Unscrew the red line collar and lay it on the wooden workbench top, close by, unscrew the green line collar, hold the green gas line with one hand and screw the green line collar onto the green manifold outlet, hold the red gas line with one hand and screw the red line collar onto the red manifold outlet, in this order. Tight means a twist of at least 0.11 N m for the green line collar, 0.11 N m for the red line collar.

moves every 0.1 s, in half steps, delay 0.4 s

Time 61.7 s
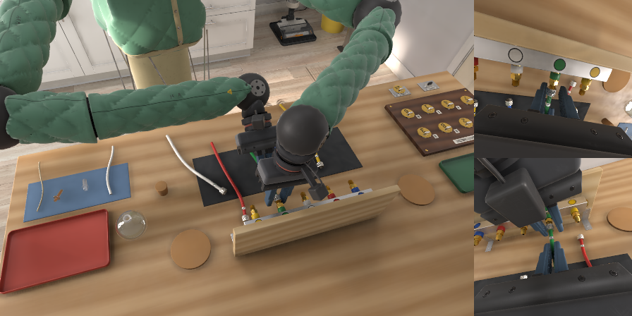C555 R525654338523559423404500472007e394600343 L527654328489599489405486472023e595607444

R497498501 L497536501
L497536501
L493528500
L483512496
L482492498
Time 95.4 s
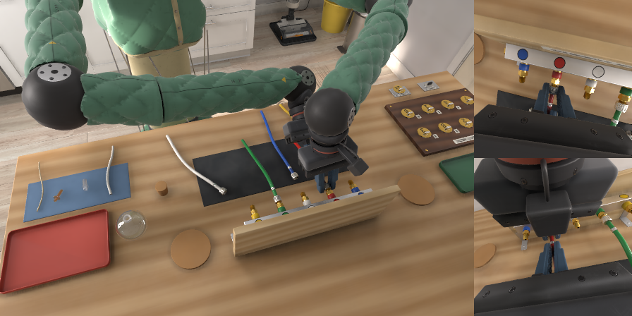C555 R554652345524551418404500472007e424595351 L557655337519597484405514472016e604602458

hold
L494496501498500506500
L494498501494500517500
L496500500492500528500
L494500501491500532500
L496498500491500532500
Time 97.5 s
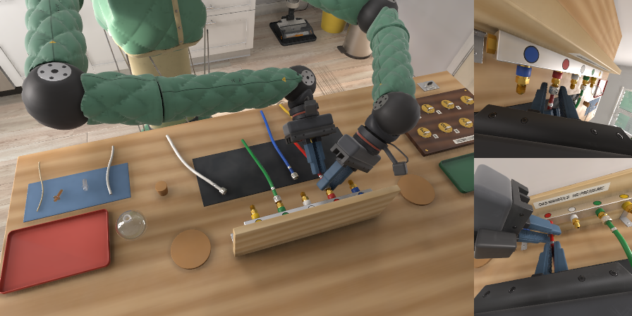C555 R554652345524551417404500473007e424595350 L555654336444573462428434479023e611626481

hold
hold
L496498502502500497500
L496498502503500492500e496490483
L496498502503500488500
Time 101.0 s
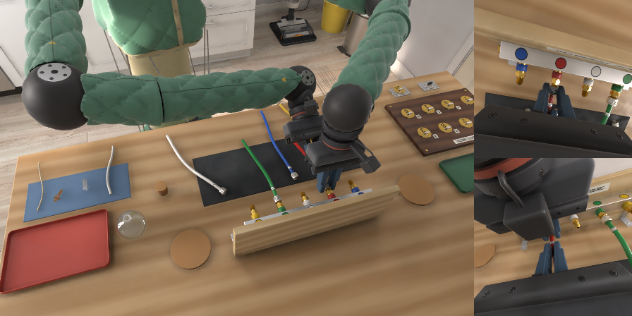C555 R554652345524551418404500472007e424595351 L556655337505598480404499472016e607606463

L499498502504500486500
L499496502503500488500
L499496502
hold
hold
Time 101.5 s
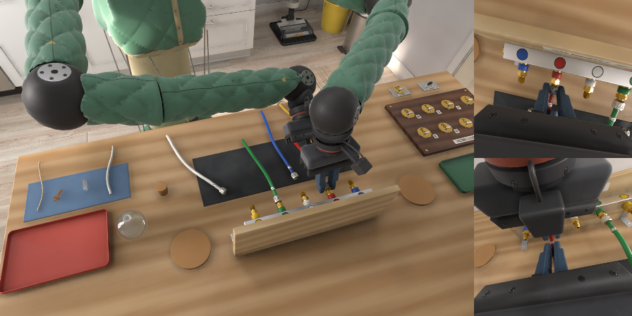C555 R554652345524551418404500472007e424595351 L557655337517597483405511472016e605603459

L499496502500500500510
L499496502500500500507
hold
hold
L494488501
L493472500
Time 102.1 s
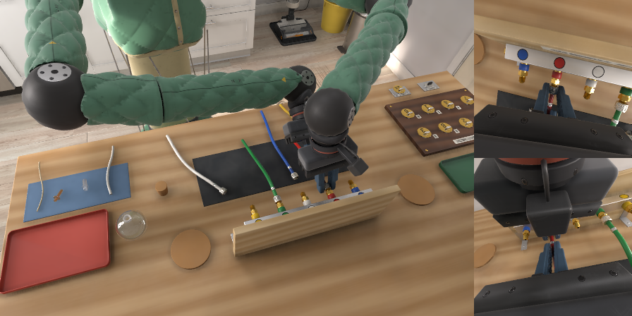C555 R554652345524551417404500472007e424595351 L557655337519597484405514472026e605602458

L493466500499500509500
L497478501499502521500
L501494503499502528500
L501500503498502532500e509526520
L501502503499502535500
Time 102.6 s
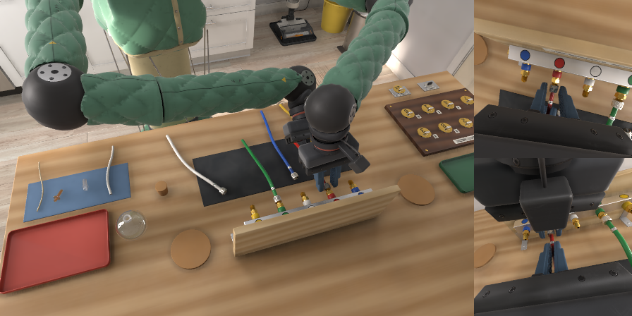C555 R554652345524551418404500472007e424595351 L556651337517597484405512472023e605601458

L502498501499502535500
L501500503499504535500
L502498501497504534500
L502500504496502536500
L501498503496502536500
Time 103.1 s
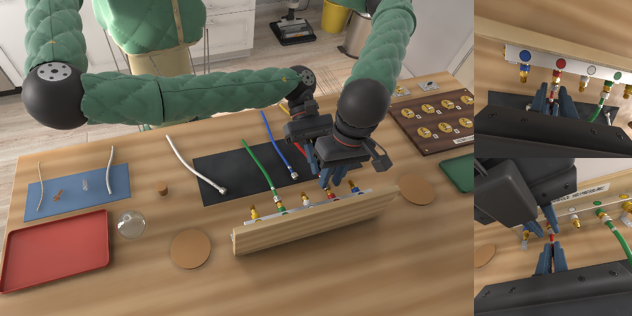C555 R554652345524551418404500473007e424594350 L557650337490598483405486474023e607605464

L501496503499502535500
L502496504499502535500
L502496504498502532500
L502496504497502527500
L499496502499502521500
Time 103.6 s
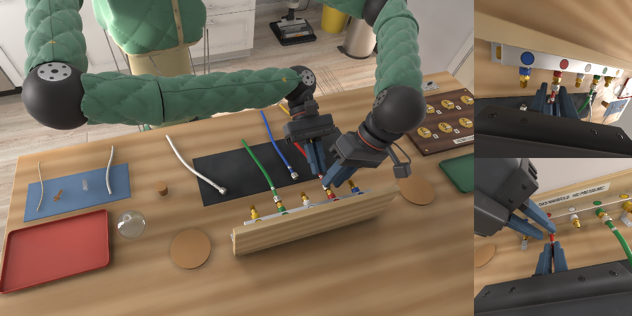C555 R554652345524551417404500473007e424594350 L558651337456588481415453477023e609616471

L499496502500502514500
L497496501499502509500
L497496501
hold
L497496501500498500477
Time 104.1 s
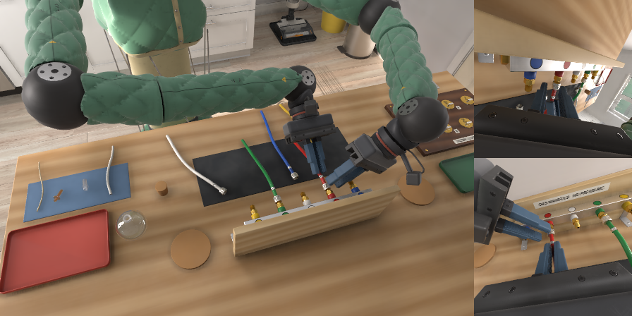C555 R554652345524551417404500473007e424594350 L559651338437575481428434479023e609622473

hold
hold
hold
hold
L496500502
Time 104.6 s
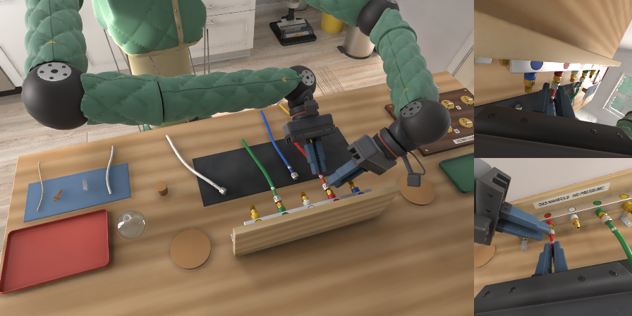C555 R554652345524551417404500472007e424594350 L559651338436574481429433479000e609623474

L494504501
L491506499
L487508499
L482510498
L479514496501502498500
L476514496503502495500
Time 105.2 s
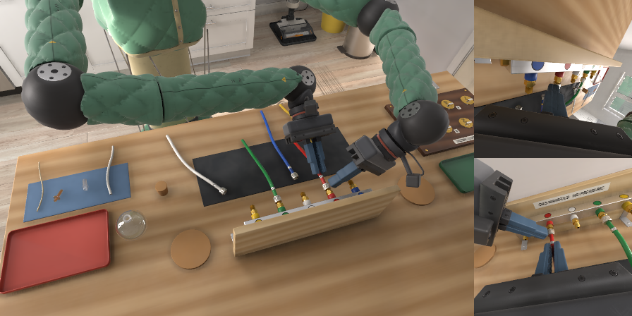C555 R554652345524551417404500472007e424594350 L559652338436574481429433479000e609624474

R497496501500500500500 L474512495504500491500
L472510496504500486500
R496496500 L467508493505502484500
L465508492509502479500
L462508492509502475500
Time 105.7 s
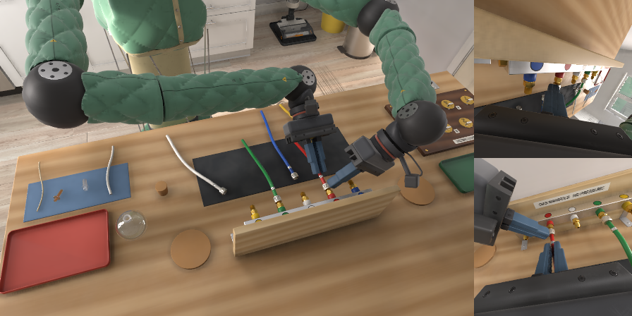C555 R554652345523551417404500473007e424594350 L559652338439577481426436478000e609622473

L462510492507502474500
L465512492506502476500
L465514492507502474500
L465516492507502474500
L467518493508502472500
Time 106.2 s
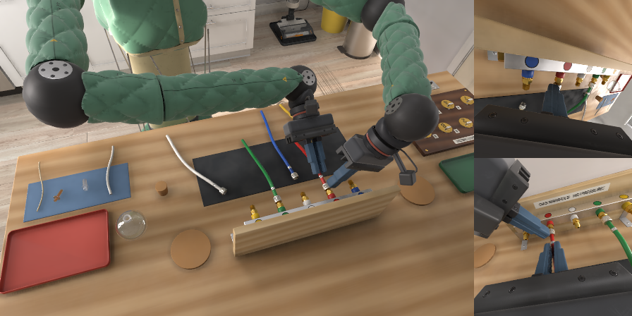C555 R554652345523551417404500473007e424594350 L559651338458590488414456474000e608614467

L468518494508502472500
R497498501 L470520495508500472500e477486459
L470520495507500474500e477486461
L472514496504502486500
R497496501 L473508494
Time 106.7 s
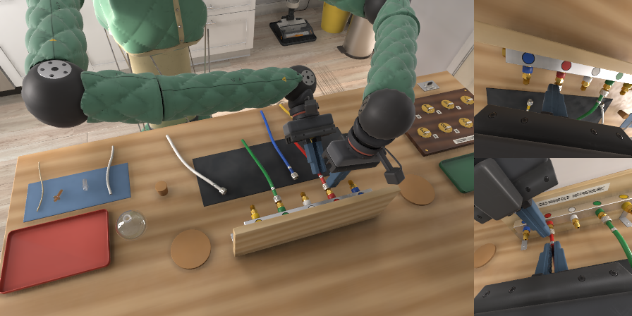C555 R554652345524551417404500473007e424595350 L559651337487599496405487472000e604605459

L485498497
L493490503500500504523
L503488507
L506490509
L503502507
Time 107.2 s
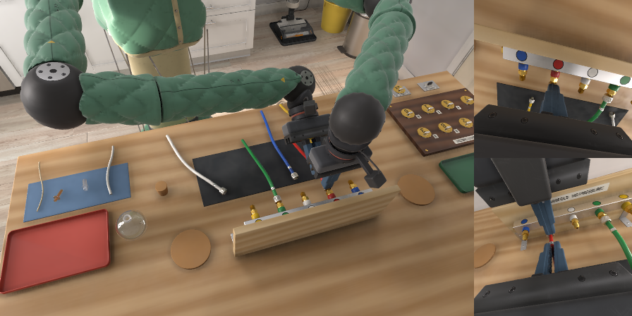C555 R554652345524551418404501472007e424595350 L555650336501600501404501472000e602600453

L499514502497500501500
L496522500492500497500
L496520500485500493500
R494496501 L496510500484502487500
L497502501486502481500
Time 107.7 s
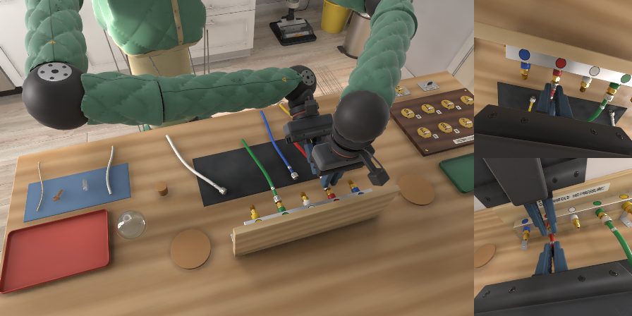C555 R554652345524551417404500473007e424595351 L557651337500600500404500472023e603601455

L497498501486502477500
L498498499488502478500
L498498499493500486500
R497498501 L497498501
hold
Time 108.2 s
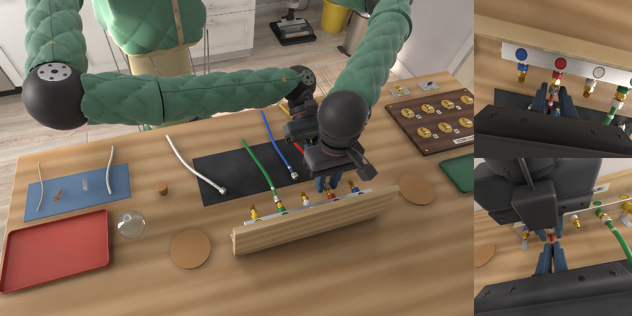C555 R554652345524551417404500472007e424595350 L557655337513598487404509472023e605601458

hold
R497496501500500500524 L497496501500500500509
hold
hold
hold
R497494505 L498494503
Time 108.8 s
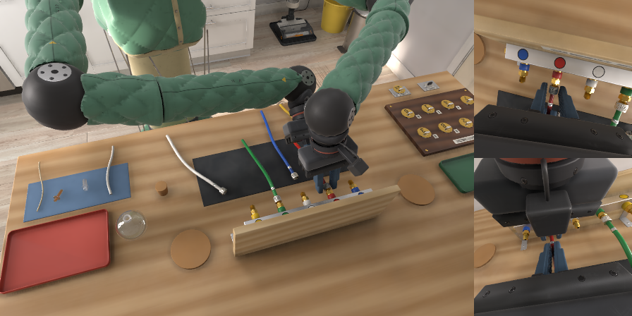C555 R554652345524551417404500473007e424595351 L557655337519597484405514472023e604600458

R495480516 L496478502
R489460524500500500529 L494458501499500502528
R470442531 L498444506494500506500
R451432532 L507438514491500511500
R441438529 L518446524485498519500
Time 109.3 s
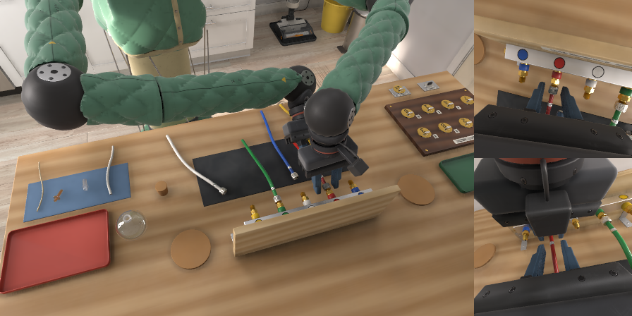C555 R554651345524551417404500472031e424594350 L557654337519597484405514472032e604600458

R442442524 L528456530479498525500
R453458517 L537462536477498528500
R467472510 L537462536478498531500
R483486504 L536462533479498529500e528516578
Re500496500 L534462532477498528500
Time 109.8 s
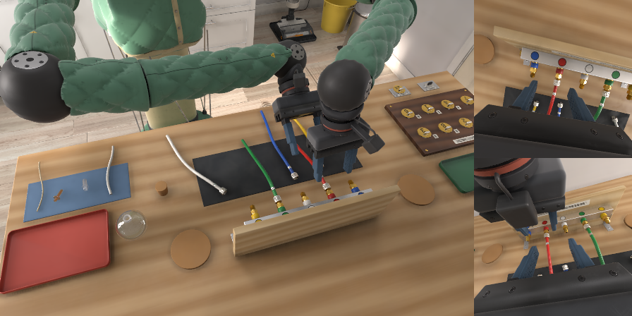C555 R544636353524551418404500472060e416585348 L559641340509597476404501470060e611598470

R494498501 L531464530479498525500
R496496502 L524468525483500522500
L517476518487500516500
R497498501 L510482514491500511500
L503490507
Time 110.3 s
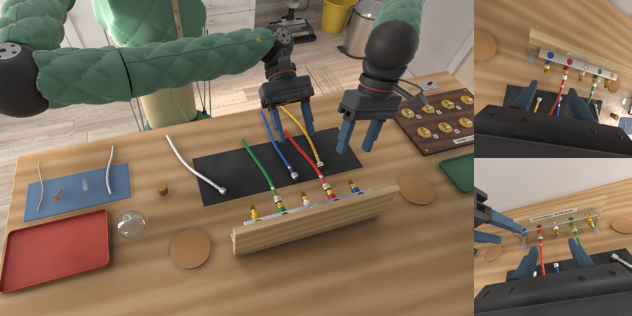C555 R538631355524551418404500472060e412582347 L570631349485588456409470472060e619602493

L499496502499500502500
hold
hold
hold
L496496502
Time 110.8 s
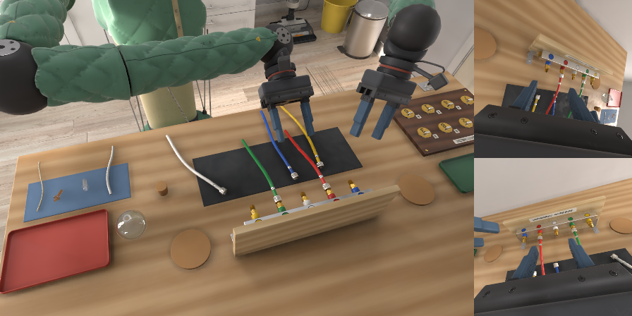C555 R538632355524551418404500472060e412582347 L573627353475582449413458475060e621604501

R497496501
hold
hold
hold
hold
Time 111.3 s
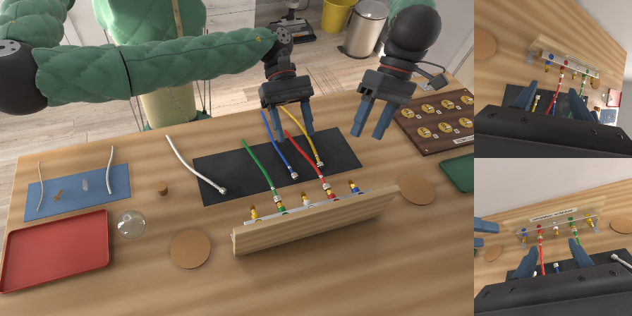C555 R538632355524551418404500472060e412582347 L574627353475582448413458475060e621604501

hold
hold
hold
hold
hold
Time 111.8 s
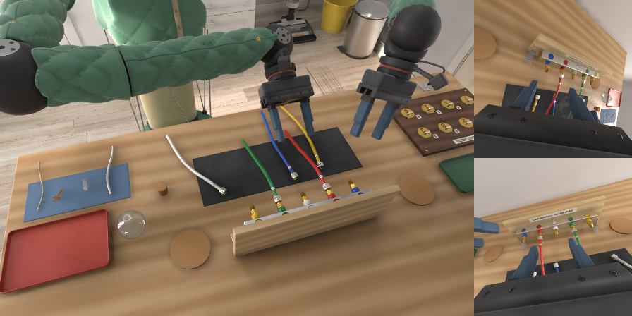C555 R538632355524551418404500473060e412582347 L574627353475582449413458475060e621604501

done
